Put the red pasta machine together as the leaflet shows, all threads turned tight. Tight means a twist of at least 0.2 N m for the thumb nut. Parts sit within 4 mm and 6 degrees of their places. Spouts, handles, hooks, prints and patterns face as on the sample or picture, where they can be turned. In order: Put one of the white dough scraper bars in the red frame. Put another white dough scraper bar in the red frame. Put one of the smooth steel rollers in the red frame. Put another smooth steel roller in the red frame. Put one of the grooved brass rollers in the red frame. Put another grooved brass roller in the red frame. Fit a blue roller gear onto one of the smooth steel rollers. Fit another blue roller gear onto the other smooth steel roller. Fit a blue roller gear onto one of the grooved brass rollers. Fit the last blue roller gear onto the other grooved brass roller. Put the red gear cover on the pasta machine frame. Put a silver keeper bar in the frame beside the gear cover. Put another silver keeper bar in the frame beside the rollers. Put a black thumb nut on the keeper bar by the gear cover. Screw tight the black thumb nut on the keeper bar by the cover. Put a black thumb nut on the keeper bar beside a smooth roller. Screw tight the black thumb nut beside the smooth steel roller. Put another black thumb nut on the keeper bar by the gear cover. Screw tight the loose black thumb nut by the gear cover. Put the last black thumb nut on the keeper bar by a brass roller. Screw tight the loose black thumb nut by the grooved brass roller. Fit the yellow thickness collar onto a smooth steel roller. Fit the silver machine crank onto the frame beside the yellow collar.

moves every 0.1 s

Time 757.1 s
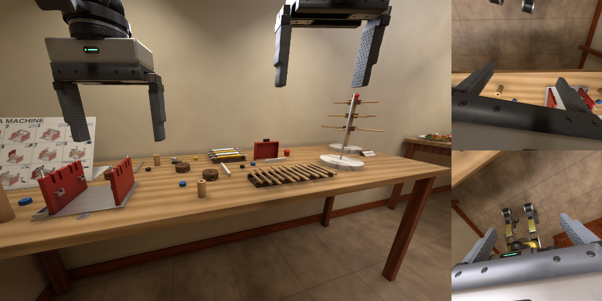C515 R535490308500600500600500503110e563470252 L458510306500600500400500497110e414478253 E498515

hold
R500499500 L500499500
R500495500e500495500 L500495500e500495500
R500490500e500489500 L500489500e500489500
R500485500e500483499 L500485500e500484500
R500480500e500481500 L500481500e500481500
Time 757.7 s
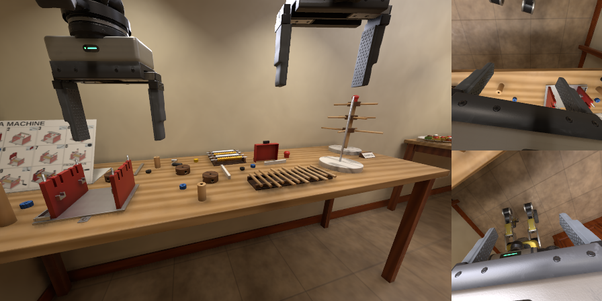C515 R535490308500600500600500503110e562470252 L458510306500600500400500497110e414478253 E498515

R500476500e499480502 L500476500e501479500
R500474500e491478498 L500474500e502479501
R500477500e492477497 L500477500e501479500
R499479500e498479499 L500480500e500479500
R500480500e500479500 L500480500e500479500
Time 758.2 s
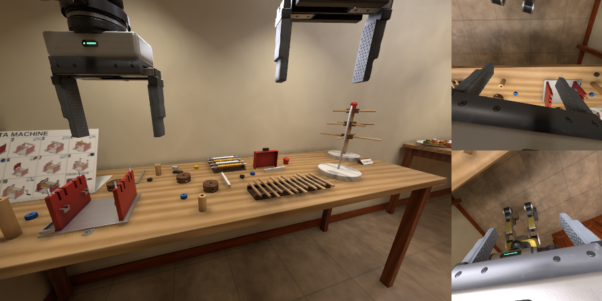C515 R535488308500600500600500503110e560470251 L458508306500600500400500497110e415478253 E498515

R501479500e500479499 L500479500e500479500
R500478500e500479499 L500478500e500479500
R500479500e503479501 L500480500e500479500
R500480500e501479500 L500480500e500479500
R500479500e499479499 L500478500e500479500
